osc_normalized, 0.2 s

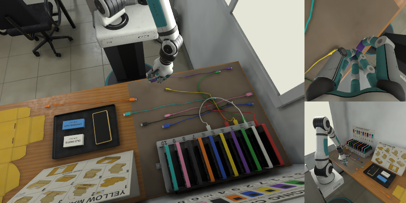R 373 172 869, 1 -20 -98, -95 29 -7, 0, tips 0 -9 146, 41 -14 146, 8 2 150, -3 4 150, -10 -4 150. Base. Camera 803 66 1599, -38 6 -92, 20 98 -2

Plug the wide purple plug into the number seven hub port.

[0.001, 0.000, -0.003, 0.000, 0.000, 0.000, 1.00, 0.000, 0.000, 0.000, 0.000, 0.000, 0.000, 0.000, 0.000, 0.000, 0.000, 0.000, 0.000, 0.007, 0.001, 0.004, 0.000, 0.000, 0.000]
